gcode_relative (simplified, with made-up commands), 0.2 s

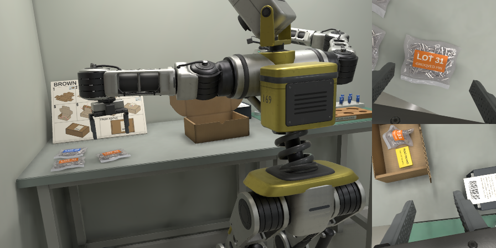R 553 -171 234, 7 46 -88, 100 2 9, 56. L 386 489 89, 1 -1 -100, 20 -98 1, 110. Base. Camera -831 494 386, 95 -23 -23, -25 -97 -7

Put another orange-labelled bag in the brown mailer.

T2 G91 G1 X-1.1 Y4.5 Z-18.8 A0.0 B0.4 C0.6 S110.0
